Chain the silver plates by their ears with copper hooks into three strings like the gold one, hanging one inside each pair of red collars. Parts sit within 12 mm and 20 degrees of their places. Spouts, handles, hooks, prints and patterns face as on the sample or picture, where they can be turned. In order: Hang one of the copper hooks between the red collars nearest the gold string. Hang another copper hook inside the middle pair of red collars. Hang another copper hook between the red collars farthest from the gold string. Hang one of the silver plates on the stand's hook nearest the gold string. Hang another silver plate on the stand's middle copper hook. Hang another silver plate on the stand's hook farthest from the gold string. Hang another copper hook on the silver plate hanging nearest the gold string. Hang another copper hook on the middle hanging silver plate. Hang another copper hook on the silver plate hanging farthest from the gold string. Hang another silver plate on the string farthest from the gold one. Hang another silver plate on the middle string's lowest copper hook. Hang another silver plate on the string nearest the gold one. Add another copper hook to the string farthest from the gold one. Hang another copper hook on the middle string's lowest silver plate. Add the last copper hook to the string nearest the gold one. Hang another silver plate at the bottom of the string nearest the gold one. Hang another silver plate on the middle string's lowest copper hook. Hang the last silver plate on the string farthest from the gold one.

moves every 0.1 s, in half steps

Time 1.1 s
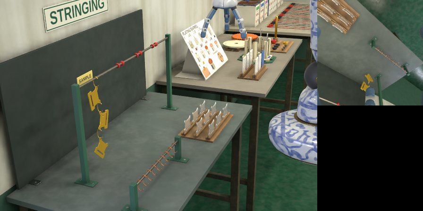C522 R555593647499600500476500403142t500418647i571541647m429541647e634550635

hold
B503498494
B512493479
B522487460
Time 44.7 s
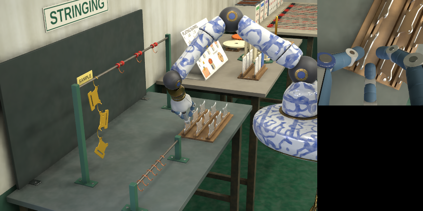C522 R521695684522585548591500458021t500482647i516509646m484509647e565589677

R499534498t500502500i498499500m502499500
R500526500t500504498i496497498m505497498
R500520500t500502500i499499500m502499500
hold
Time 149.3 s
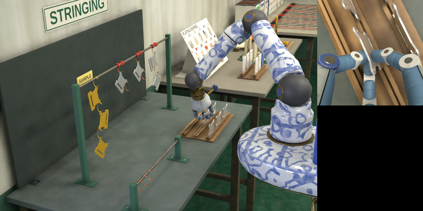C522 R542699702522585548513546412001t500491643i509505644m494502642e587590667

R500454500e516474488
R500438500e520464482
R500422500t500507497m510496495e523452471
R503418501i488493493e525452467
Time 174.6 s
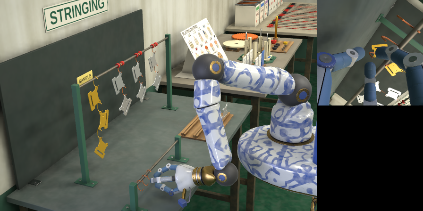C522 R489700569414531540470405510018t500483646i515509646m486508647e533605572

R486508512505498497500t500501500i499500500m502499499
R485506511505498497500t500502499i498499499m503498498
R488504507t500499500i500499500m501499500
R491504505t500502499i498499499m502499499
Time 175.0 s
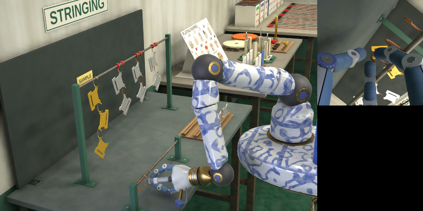C522 R487701570414531540469405507014t500484646i513507646m488507646e532605573

R495502503t500501500
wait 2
Rt500500501i501500501m499500501
Rt500503501i498499502m501499502
Ri498499501
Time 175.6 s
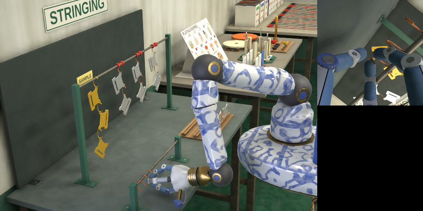C522 R486701571414531540469405507011t500486646i512507646m489506646e532606574

Rt500505500i496498500m503498500
Rt500505500i495497500m505497500
Rt500505500
Rt500505500i496497500m504498500
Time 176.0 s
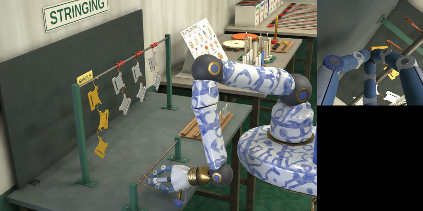C522 R486701571414531540469405507002t500492647i508505647m492504647e532606574

Rt500501499i498499499m502499499
Rt500502498i496498497m504498497
R499494503493502504500
R498488505487504505500
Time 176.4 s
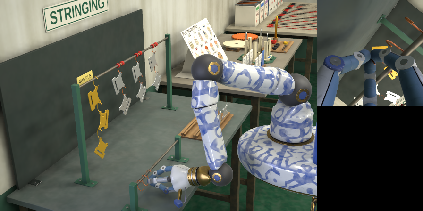C522 R486701571414531540470405509000t500492646i508504647m493503646e532605574

R497488511489504501500
R494494513494502494500
R491500512493500488500
R493504511493500483500
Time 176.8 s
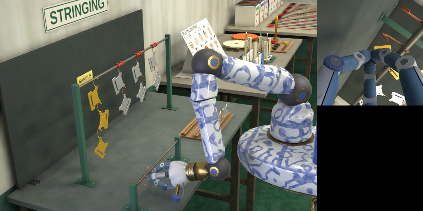C522 R485700573416536539467407515000t500493646i508504647m493503646e533601578

R497510506490500478500
R501516502487500473500
R511518496485500469500
R524518489487500468500
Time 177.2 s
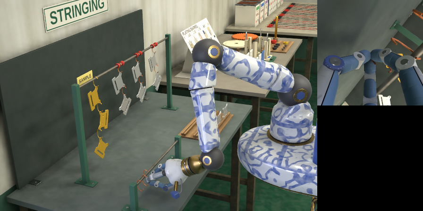C522 R485703573424554536451416523000t500493646i508504647m493503646e534595585

R534506483487500473500
R538492483491500480500m503499499
R541474483496500489500e519466510
R537460484
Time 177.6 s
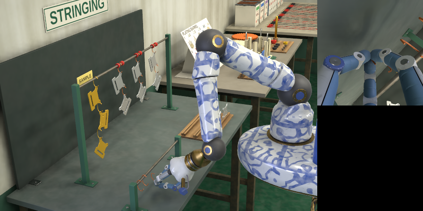C522 R493702569432567531440425528000t500493646i508504646m493504647e537589588

R524440489
R511428496
R503446501
hold
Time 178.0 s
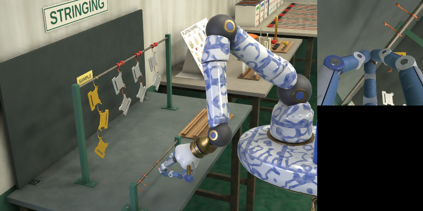C522 R497690568432567531439426528000t500493646i508504646m493504647e545578590

hold
hold
R500476541502500492500
R503456581505500484500
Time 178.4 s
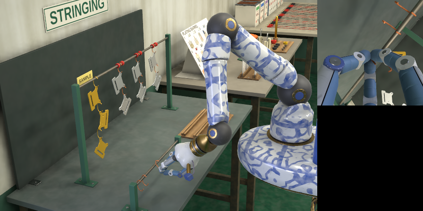C522 R496689570434568532438427527000t500493646i508504646m493504647e547576591

R505450605505502481500
R502458605505502481500
R498466607504504482500e565456553
R501472612503504485500
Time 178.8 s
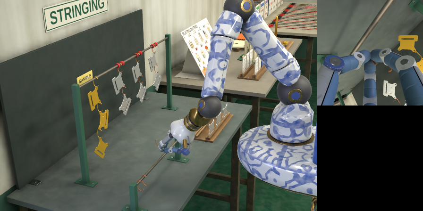C522 R497680592444575534429435526000t500493646i508504646m493504647e562564603

R500480613503504489500
R500484613502504492500
R498490614501504493500
R498494614499504494500
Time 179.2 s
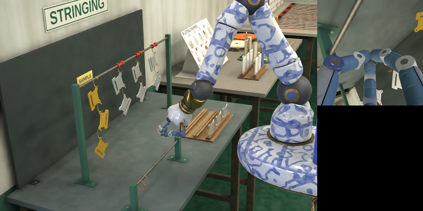C522 R497676616450578537425439527000t500493646i508504646m493504647e571559610

R497500612
R500502613499504498500
R500506613
R500506613501502502500e506512552
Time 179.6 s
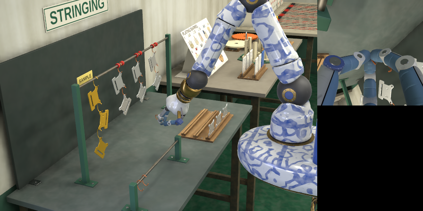C522 R497677640452579537425441529000t500493646i508504646m493504647e573560618

R500508613500500504500e509516560
R500506613e511518563
R500506613498500505500e512520567
R500506613499498507500
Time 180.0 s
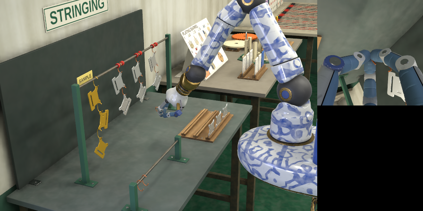C522 R497678664450578537426439529000t500493646i508504646m493504647e575563631

R502504614499496510500
R502502614499494510500
R502498614500492512500
R503496611500490512500
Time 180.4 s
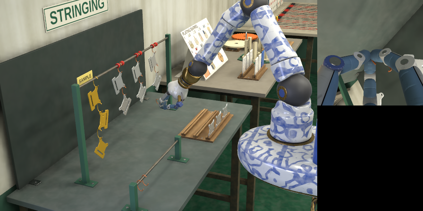C522 R497679688444575534429435526000t500493646i508504646m493504647e582570647

R503492606501490513500
R498488598500490512500
R484486578500492509500
R471488554
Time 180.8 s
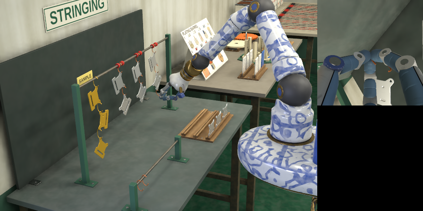C522 R497676708436571530432430522000t500493646i508504646m493504647e590579660

R461490536502498503500
R459490525
R474492515
hold
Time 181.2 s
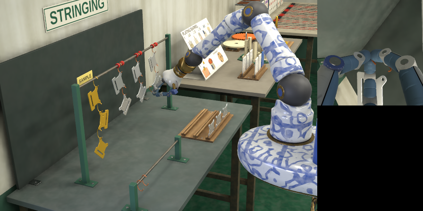C522 R489675714435570530433429521000t500493646i508504646m493504647e585582661

Rt500501500i497499499m504499498
hold
R498500501
R497500511504502502500
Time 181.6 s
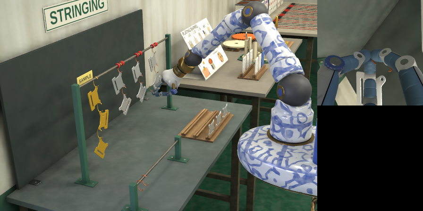C522 R489675714435570530433429521000t500492647i508505647m494504647e585582661

R495498519505506504500
R498498522
R503496517
R506498510
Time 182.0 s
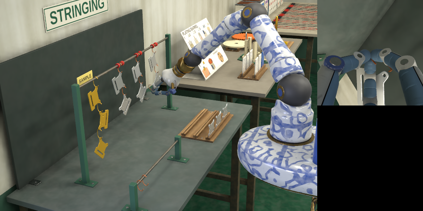C522 R489674718435568533435427521000t500492647i508505647m494504647e585583662

R505498504
R504500500
R506500499
hold
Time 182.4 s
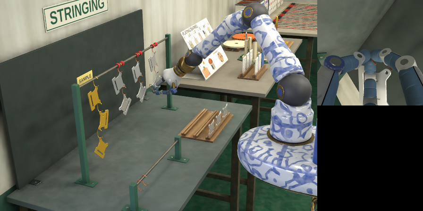C522 R490674719435568533435427521000t500492647i508505647m494504647e586583662

hold
hold
R501498497
R502498496
R505498497
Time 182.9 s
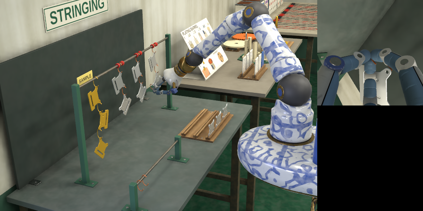C522 R490674718435568533435427521000t500492647i508505647m494504647e586583662

R505500497
R505500497
R505498497
R505498497
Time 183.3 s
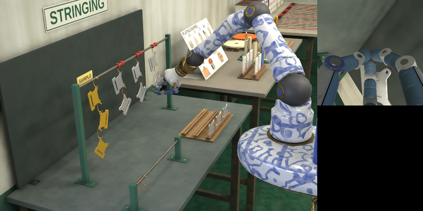C522 R491674718435568533435427521000t500492647i508505647m494504647e587582662

R506500499
R504500500
hold
hold
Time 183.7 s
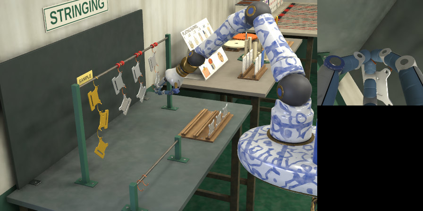C522 R492674718435568533435427521000t500492647i508505647m494504647e588582662

hold
R501502502
R499502503
R501502502m502499499
R503500498
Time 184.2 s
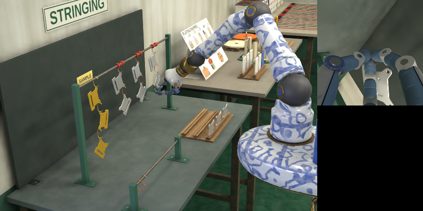C522 R492674718435568533435427521000t500492647i508505647m494504647e588582662

hold
hold
hold
hold
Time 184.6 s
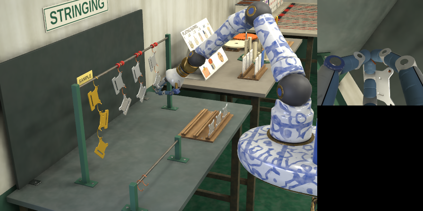C522 R493674718435568533435427521000t500492647i508505647m493504647e589582662

hold
hold
hold
hold
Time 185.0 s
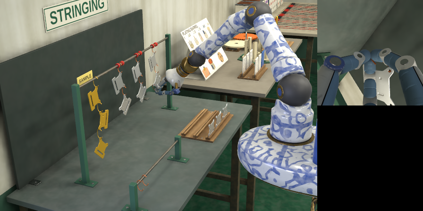C522 R493674718435568533435427521000t500492647i508505647m493504647e589582662

hold
R497506499503498510500
R495512498507498521500
R496514500511500531500e595594575
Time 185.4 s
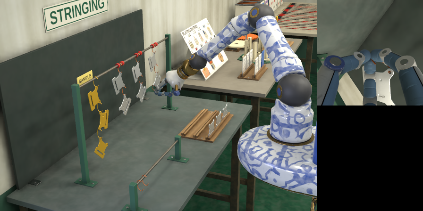C522 R492676718430563534439423519000t500492647i508505647m493504647e594587667

R493510499516500537500e604624577
R494506501518498540500e600648567
R492504502517498538500
R497502502512500525500t500501500i499499500m501500500
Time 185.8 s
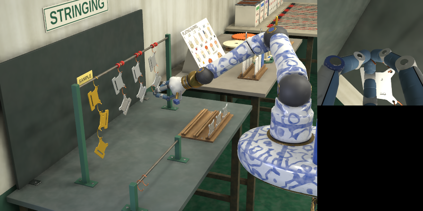C522 R491677718418540540460409510000t500492647i508505647m493504647e612612680

Rt500499500i501500500m499500500
R500500500502500503500t500498500i501501500m499501500
Rt500497500i502501500m498501500
Rt500497500i502502500m498502500
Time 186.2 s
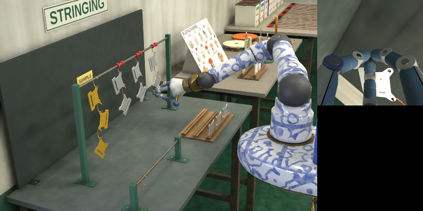C522 R491677719416535541465407507003t500490647i509505647m492504647e615618681

Rt500494500i505503500m495503500
hold
Rm496502500
hold
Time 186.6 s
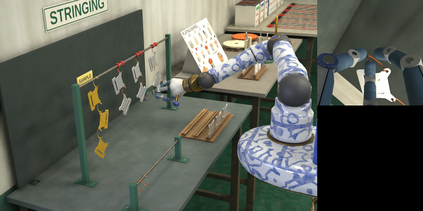C522 R491677719416535541465407507014t500485647i513508647m488507647e615618681

hold
hold
hold
R517500490
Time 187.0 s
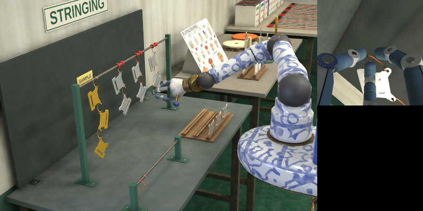C522 R491677719416535541465407507015t500485647i514508647m486507647e615618681

R538500481
R550498471499500498500
R546498460497498495500e540478489
R532502438491496489500
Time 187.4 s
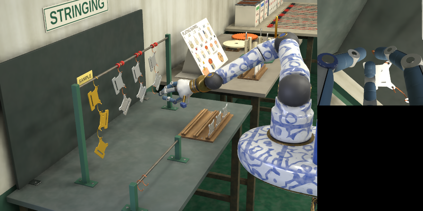C522 R499677713416536541463407508015t500485647i514508647m486507647e623615680

R514504419486494480500t500498500i502501500m498501500
R498504403483494475500t500494500i505502500m495503500
R487504392483496470500
R485502389485498469500e410390447
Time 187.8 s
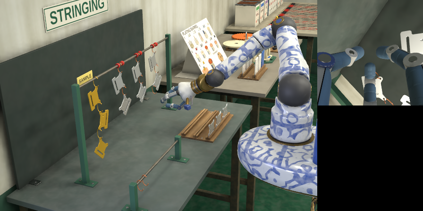C522 R500678693422553533449415516024t500480647i517510647m483509647e614596674

R487498388486500471500e410400439
R490496389488500475500e412408430
R491494388492502477500e413416420
R491494388494504478500e419428415
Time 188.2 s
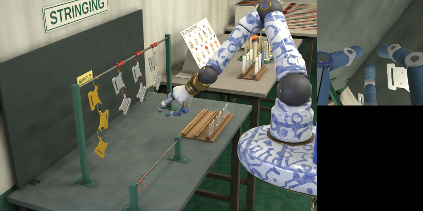C522 R497678670432568528436427522027t500479647i519510647m482510647e597578661

R494492388495506480500e427438412
R496490387497508483500e436450416
R496490387499508487500e443462424
R498494386500508488500e446474434
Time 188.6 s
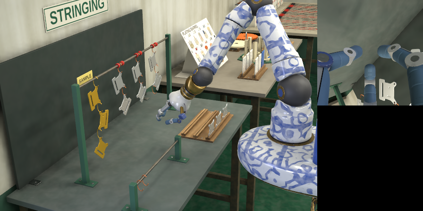C522 R496677646442576530429435527027t500479647i519510647m481510647e583567644

R499494388501508490500e450486444
R500496387502508496500
R500498387504508500500
R498502386505506502500
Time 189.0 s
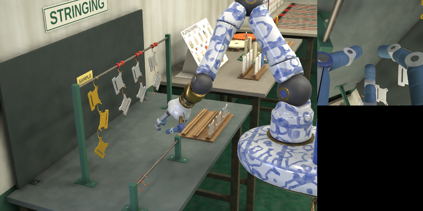C522 R496676622447577535428437530027t500479647i519510647m481510647e572566633

R498504386506506506500e427522456
R499508388506504510500e420532453
R497512389508504514500e414540441
R496518387508502518500e410550427
